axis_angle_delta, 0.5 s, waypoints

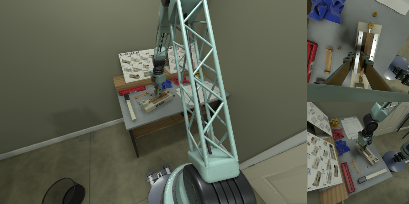R 786 -156 95, 0 0 -100, -96 -27 0, 15. Camera 55 180 792, 65 -26 -71, -37 -93 0

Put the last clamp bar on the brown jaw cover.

position: 0.0 0.0 -0.2; rotation: 0.46 0.89 -0.05 0.4; gripper: 3.0
